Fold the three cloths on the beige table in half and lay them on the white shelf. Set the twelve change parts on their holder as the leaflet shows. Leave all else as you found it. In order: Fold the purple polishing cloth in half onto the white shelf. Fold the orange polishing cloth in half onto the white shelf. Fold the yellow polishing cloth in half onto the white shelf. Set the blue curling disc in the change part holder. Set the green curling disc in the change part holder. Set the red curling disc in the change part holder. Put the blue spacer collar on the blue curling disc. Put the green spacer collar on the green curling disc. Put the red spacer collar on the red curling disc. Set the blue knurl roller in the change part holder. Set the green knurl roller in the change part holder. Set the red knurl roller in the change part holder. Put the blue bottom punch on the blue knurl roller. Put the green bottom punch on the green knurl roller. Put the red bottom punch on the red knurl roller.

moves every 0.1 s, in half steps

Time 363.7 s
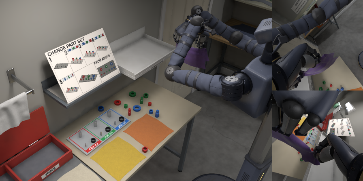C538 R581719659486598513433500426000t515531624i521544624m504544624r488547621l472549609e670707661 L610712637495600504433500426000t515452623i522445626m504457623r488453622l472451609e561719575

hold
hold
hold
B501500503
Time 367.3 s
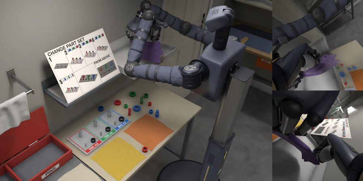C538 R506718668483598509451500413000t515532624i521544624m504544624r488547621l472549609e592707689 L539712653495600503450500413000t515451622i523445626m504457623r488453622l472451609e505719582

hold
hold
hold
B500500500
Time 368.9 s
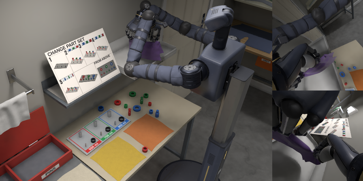C538 R505719668483598509451500413000t515532624i521544624m504544624r488547621l472549609e592707689 L539712653495600502450500413000t515451622i523445626m504457623r488453622l472451609e505719582

hold
hold
hold
hold
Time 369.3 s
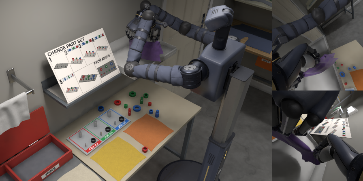C538 R505719668483598509451500413000t515532624i521544624m504544624r488547621l472549609e592707689 L539712653495600502450500413000t515451622i523445626m504457623r488453622l472451609e505719582

hold
hold
hold
hold
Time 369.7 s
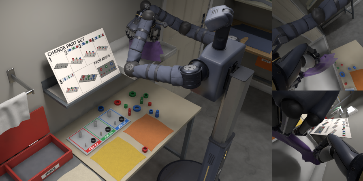C538 R505719668483598509451500413000t515532624i521544624m504544624r488547621l472549609e592707689 L539712653495600502450500413000t515451622i523445626m504457623r488453622l472451609e505719582

hold
hold
hold
hold
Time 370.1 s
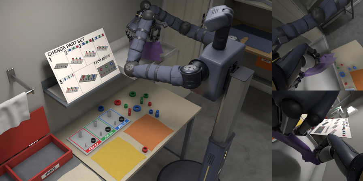C538 R505719668483598509451500413000t515532624i521544624m504544624r488547621l472549609e592707689 L539712653495600502450500413000t515451622i523445626m504457623r488453622l472451609e505719582

hold
hold
hold
hold
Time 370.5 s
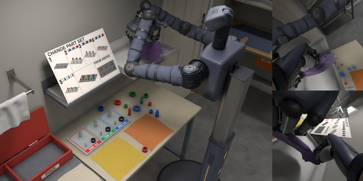C538 R505719668483598509451500413000t515532624i521544624m504544624r488547621l472549609e592707689 L539712653495600502450500413000t515451622i523445626m504457623r488453622l472451609e505719582

hold
hold
hold
hold
hold
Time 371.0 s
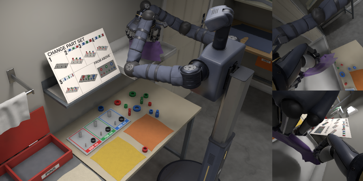C538 R505719668483598509451500413000t515532624i521544624m504544624r488547621l472549609e592707689 L539712653495600502450500413000t515451622i523445626m504457623r488453622l472451609e505719582

R505500516501502498500 L502500514501502498500
R511500536 L506500529
R516500555504504498500 L509500544504504498500
R521500566504506498500 L514500555504506498500
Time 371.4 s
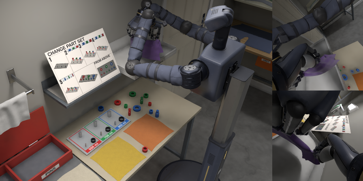C538 R507719675485598511449502414000t515532624i521544624m504544624r488547621l472549609e594706691 L540712658496600504448502414000t515451622i523445626m504457623r488453622l472451609e507719585

R521500568504506498500 L514500558504506498500e511480526
R522500567505506496500 L515500556505504496500e502468511
R523500562505506496500 L515500554507504498500e503468512
R523500562505506496500 L516500552507506498500e514480525
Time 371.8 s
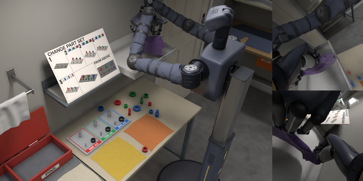C538 R513719692488598515445506417000t515532624i521545624m504544624r488547621l472549609e598704695 L544712673498600508445506417000t515451622i523445626m504457623r488453622l472451609e509713590

R525500564505506496500 L518500553505506496500e520488533
R526502565505506496500 L521500556505506496500
R529502564505506496500 L522502557505504496500
R530502563507506498500 L524504555505504496500
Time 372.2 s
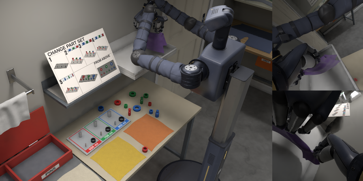C538 R519719706491598520441511420000t515532624i521545624m504544624r488547621l472549609e602702698 L548712685502599511442510419000t515451622i523445626m504457623r488453622l472451609e514711598

R530504560507504498500 L526504552508506496500
R530506560505504496500 L526504552508506496500
R531508558506506495500 L526508552506504495500e522484524
R533512560506506495500 L529512552506504495500e515474516
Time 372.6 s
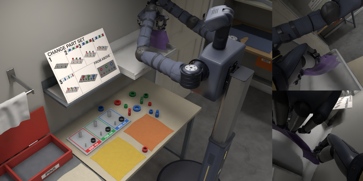C538 R526721720495597524438516423000t515532624i521545624m504544624r488547621l472549609e606701701 L554714697506599515439515422000t515451622i523445626m504457623r488453622l472451609e520709605

R534516558506504495500 L529512552506504495500e518474519
R532516554505504496500 L527512550506504495500e522474521
R526512545505504496500e511494508 L524510541505504496500e520476517
R520510533e509496504 L517508528504502498500e513482512
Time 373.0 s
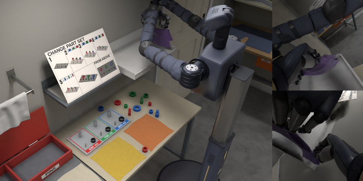C538 R533725731498596528437521425000t515532624i521545624m504544624r488547621l472549609e609700703 L560717708509598518437520425000t515451622i523445626m504457623r488453622l472451609e525703610

R509504514 L509504512e506492505
hold
R498500496 L500500497
hold
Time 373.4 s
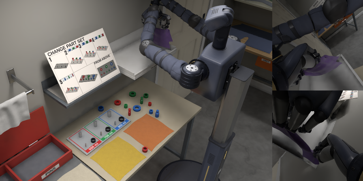C538 R533725732498596528437521425000t515532624i521545624m504544624r488547621l472549609e610700703 L561717709509598519437521425000t515451622i523445626m504457623r488453622l472451609e526702610

L500500500
hold
hold
hold
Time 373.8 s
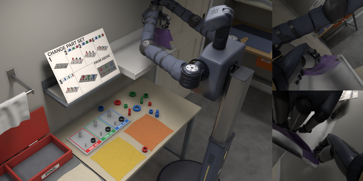C538 R533725732498596528437521425000t515532624i521545624m504544624r488547621l472549609e610700703 L561717709509598519437521425000t515451622i523445626m504457623r488453622l472451609e526702610

hold
hold
hold
hold
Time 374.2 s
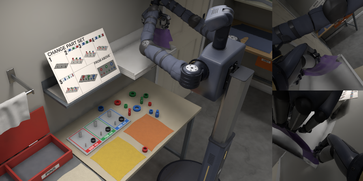C538 R533725732498596528437521425000t515532624i521545624m504544624r488547621l472549609e610700703 L561717709509598519437521425000t515451622i523445626m504457623r488453622l472451609e526702610

hold
hold
hold
hold
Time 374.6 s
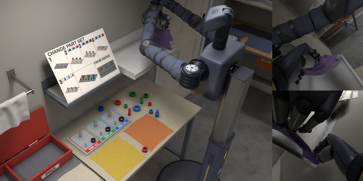C538 R533725732498596528437521425000t515532624i521545624m504544624r488547621l472549609e610700703 L561717709509598519437521425000t515451622i523445626m504457623r488453622l472451609e526702610

hold
hold
hold
R499520502 L499520502e495504494
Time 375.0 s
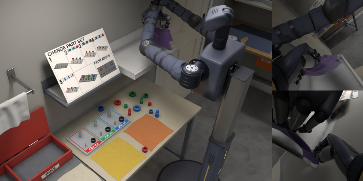C538 R533725732498596528437521425000t515532624i521545624m504544624r488547621l472549609e610700703 L561717709509598519437521425000t515451622i523445626m504457623r488453622l472451609e526702610

R494540501 L494540501e488508489
R489538494502500497500 L486538492502500497500e476508479
R484522485505500496500 L480528480505500496500e464508468
R480516477505500496500 L476524472505500496500e464516465
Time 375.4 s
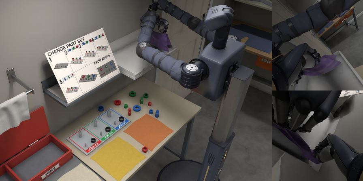C538 R531732732500595530437523426000t515532624i521545624m504544624r488547621l472549609e609704703 L558724707510597521437523426000t515451622i523445626m504457623r488453622l472451609e521703606

R482516474505500496500 L477522470506500495500
R482514477505500496500 L479522472506502495500
R484516481506500495500 L481522476504502495500
R484518481 L481524478504500495500
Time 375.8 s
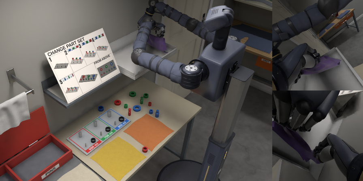C538 R527736726504594534438529427000t515532624i521545624m504544624r488547621l472549609e606706701 L553730701514596525438529427000t515451622i523445626m504457623r488453622l472451609e514709599

R484518481505500496500 L480524477504500495500
R484516481506500495500 L480522477504500495500
R484516481505500496500 L481520476506500495500
R486516482505500496500 L481522476506500495500
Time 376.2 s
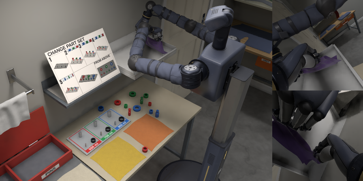C538 R524740722506592538439534428000t515532624i521545624m504544624r488547621l472549609e604707699 L549735696518594529439534428000t515451622i523445626m504457623r488453622l472451609e510716592

R488516483505500496500 L481524478504500495500
R486516485504500495500 L484524481504500495500
R486518485505500494500 L484524481505500496500
R488516486506500495500 L483524480506500495500
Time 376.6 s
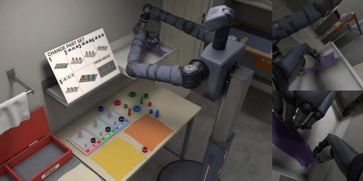C538 R521744719510590541441539430000t515532624i521545624m504544624r488547621l472549609e600708697 L545740692520592533440538430000t515451622i523445626m504457623r488453622l472451609e507722585

R488516483505500496500 L484522481506500495500
R489516484505500496500 L484522481504500495500
R490516487505500496500 L486522482504500495500
R491516488505500496500 L488524483505500496500
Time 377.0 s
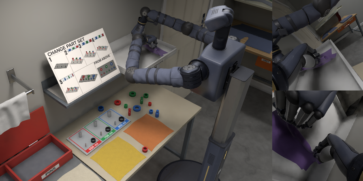C538 R518747716513588545442543431000t515532624i521545624m504544624r488547621l472549609e598709695 L542745688524590536442543431000t515451622i523445626m504457623r488453622l472451609e506728579

R491518488505500496500 L488524483505500496500
R490518487505500496500 L485522484505500494500
R490516487505500496500 L486522485505502494500
R491516488506500495500 L486524485505500496500
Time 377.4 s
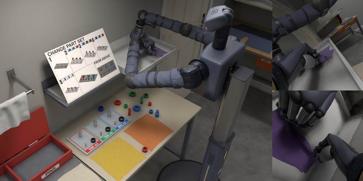C538 R516751714516586548443548433000t515532624i521545624m504544624r488547621l472549609e595710692 L539750684527588540443548433000t515451622i523445626m504457623r488453622l472451609e506734574

R493516490505500496500 L489522484505500496500
R495508494 L494512491
R498502499501500498500
hold
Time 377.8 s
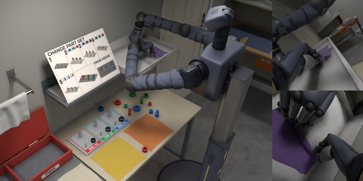C538 R515753712517585550444550434000t515532624i521545624m504544624r488547621l472549609e593711690 L538752683528586542444550434000t515451622i523445626m504457623r488453622l472451609e507737571

hold
L500500500
Rt501515495i499493497r500501501 Lt505470481i497523489m501506496
Rt501509497i500502500m500506500r499507501l499506501 Lt503484491i497513494m500497499r499493500l499494501
Rt500499500i500514502m500515501r500514501l498515501 Lt501509500i499497498m500484502r499482502l499485501
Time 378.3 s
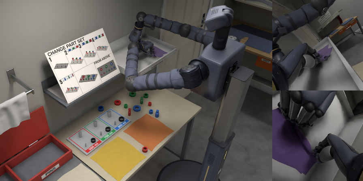C538 R515752712517585550444550434000t515532624i521545624m504545624r487549622l472550610e593711690 L538752683528587541444550434000t514451622i521445626m504456623r488452622l472449610e507737571

Rt500494501i500520502m500518501r500517501l499517500 Lt501523503i500488500m500478503r500481500l500481500
Rt500491501i500521500m500513500r501511500l501514499 Lt501525503i500488500m499484503l501488499
Rt500494501i500512500m500511501r500508499 Lt500521503i500491500m500487502r500494499l501494499
Rl501504499 Lt500506500i500497500m500495500l501497499
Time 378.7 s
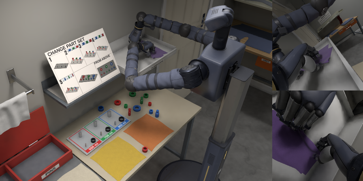C538 R515752713517585550444550434025t515526624i521567625m504564625r488565622l472569609e593711690 L538752683528587541444550434025t515474625i521432626m503436625r487433622l472432609e507737571

Lm501496500r500499500
Rm500501500l500501500 Lt500498500i500501500
hold
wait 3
R500500497 L500500497
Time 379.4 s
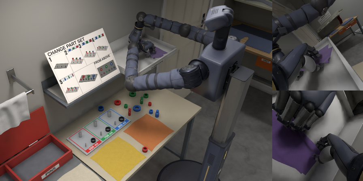C538 R515752713517585550444550434027t516526624i521568626m504568625r487568621l472570609e593711690 L538752683528587541444550434027t515474625i521432626m504432626r487432622l473430609e507737571

hold
R498500496 L497500498
R496500495 L495500496
R495500494 L495500494
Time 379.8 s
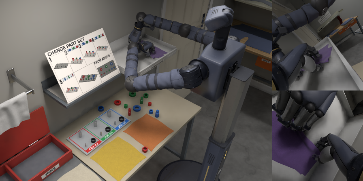C538 R515753712517585550444550434027t516526624i521568626m504568625r487568621l472570609e593711690 L537753682528587541444550434027t515474625i521432626m504432626r487432622l473430609e506737571

R493498492 L494500491
R490498487 L491498486
R486500485 L488498483
R486498482 L486498482
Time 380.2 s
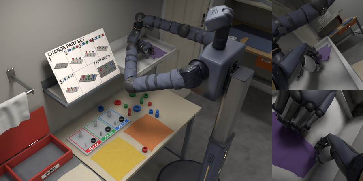C538 R513753709517585550444550434027t516526624i521568626m504568625r487568621l472570609e591710688 L535752680528587541444550434027t515474625i521432626m504432626r487432622l473430609e506738568

R484496481 L484498481
R484496481 L484496481
R483492480 L483492480
R484486481 L483486480
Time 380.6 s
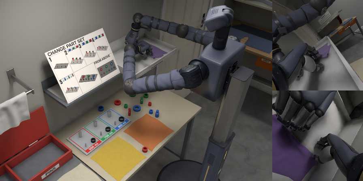C538 R509751705517585550444550434027t516526624i521568626m504568625r487568621l472570609e587709684 L531752675528586542444550434027t515474625i521432626m504432626r487432622l473430609e505738564

R486480479 L484480481
R490472480 L490472480
R493464480 L494464481
R497458480e496470495 L497458480e488474483
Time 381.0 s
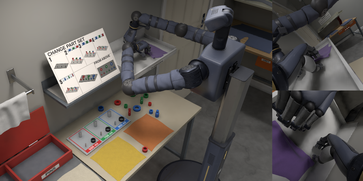C538 R506746701517585550444550434027t516526624i521568626m504568625r487568621l472570609e585705680 L529746671528586542444550434027t515474625i521432626m504432626r487432622l473430609e503735561

R500456483e498466499 L500456483
R502460487e503474500 L502462487
R504472491e499482502 L503472492
R502486497 L502486497
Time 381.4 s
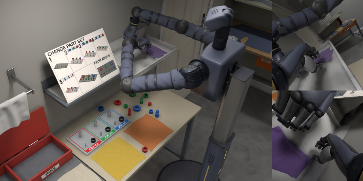C538 R507737697517585550444550434027t516526624i521568626m504568625r487568621l472570609e585699680 L529738668528587542444550434027t515474625i521432626m504432626r487432622l473430609e501731559

L500496500
hold
hold
R510500510495502504500 L511500508496502505500
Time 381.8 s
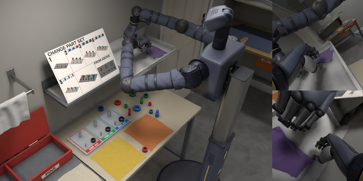C538 R507737698517585550444550434027t516526624i521568626m504568625r487568621l472570609e585699680 L529737668528587541444550434027t515474625i521432626m504432626r487432622l473430609e501730558

R522500524490506507500 L523500520493504510500
R534504538484508511500 L534502531489506514500
R541508546480508513500 L540506540485506516500
R541512548479510514500 L542510541484506518500
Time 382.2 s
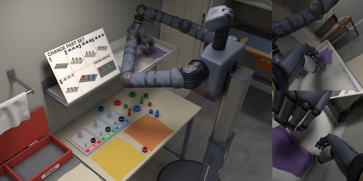C538 R513738704513591540437539432027t516526624i521568626m504568625r487568621l472570609e594704691 L535738673521592533437539433027t515474625i521432626m504432626r487432622l473430609e501726568

R539516544479510514500 L540514537483508520500
R537518540478510513500 L536516532484508521500
R537520538478512513500 L534518531484508521500e520466563
R535524536476512515500 L533522530483508520500e523466560
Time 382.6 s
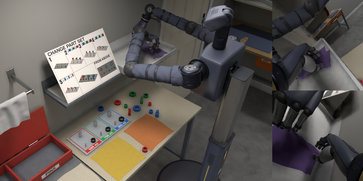C538 R521742713505597523428520433027t516526624i521568626m504568625r487568621l472570609e606711701 L542742681508598520428520433027t515474625i521432626m504432626r487432622l473430609e505719582

R535528536478510516500 L533526530484510518500e527472558
R532534534482510514500 L530534530489510514500
R528538529483508512500 L525538524493508510500
R518536519488506509500 L516536515495506506500
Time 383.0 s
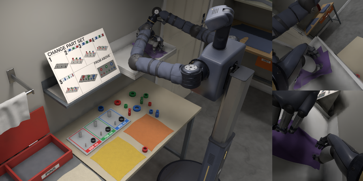C538 R527748719497599510423504437027t516526624i521568626m504568625r487568621l472570609e616720705 L548748686499599511423506437027t515474625i521432626m504432626r487432622l473430609e511716593

R510526510492504507500 L510526507496504505500
R505514504 L504514501
R503504500
Re505492504
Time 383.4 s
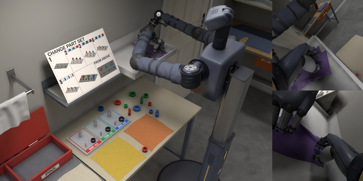C538 R529753721493600505421497438027t516526624i521568626m504568625r487568621l472570609e619723706 L550753688497600508421503438027t515474625i521432626m504432626r487432622l473430609e513717595

R501500498500502500500
L500498500500502500500
R500500500
L500500500
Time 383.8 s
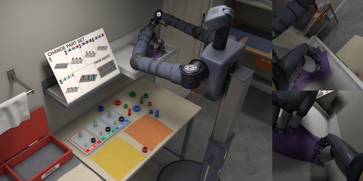C538 R529753721493600505421497439027t516526624i521568626m504568625r487568621l472570609e620723706 L550753688497600508421503439027t515474625i521432626m504432626r487432622l473430609e513717595

R498500499
R500504497 L500506500
R501508498 L500510500
R502510501 L500510500
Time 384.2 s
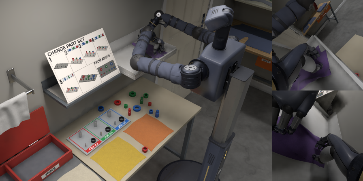C538 R529754721493600505421497439027t516526624i521568626m504568625r487568621l472570609e620723706 L550754688497600508421503439027t515474625i521432626m504432626r487432622l473430609e513717596

R500508500 L500508500
hold
hold
R500500500 L501500498
hold
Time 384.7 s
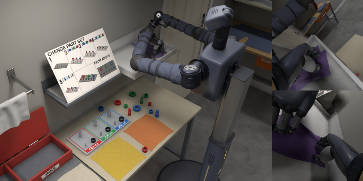C538 R529755721493600505421497439027t516526624i521568626m504568625r487568621l472570609e620724706 L550755688497600508421503439027t515474625i521432626m504432626r487432622l473430609e513718595

hold
hold
R500502500 L500502500
R500504500 L500504500
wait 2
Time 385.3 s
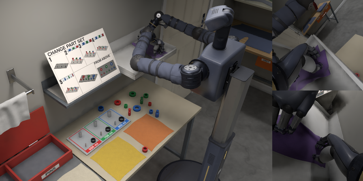C538 R529755721493600505421497439027t515526624i521568626m504568625r487568621l472570609e620724706 L550756688497600509421503439027t515474625i521432625m504432626r487432622l473430609e513718595

R500502500500498500500t499501500 L502502501500498500500
hold
R499500502500498500500 L502500504500498500500t499500500
R499500504500496500500 L505500506500496500500
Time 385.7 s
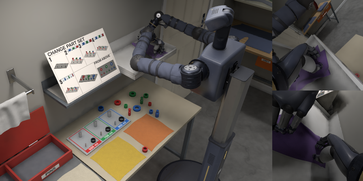C538 R529755721493600505422498438026t515526624i521568626m504568625r487568621l472570609e620724706 L550755688497600508422503438027t515474625i521433625m504432626r487432622l473430609e513718596

R499502504500494500500 L506500509500494500500
R499500504500494500500 L506500509500494500500
R499500504500494500500t500499500 L506500509502494501500
R499502504500494500500 L507500508502494501500
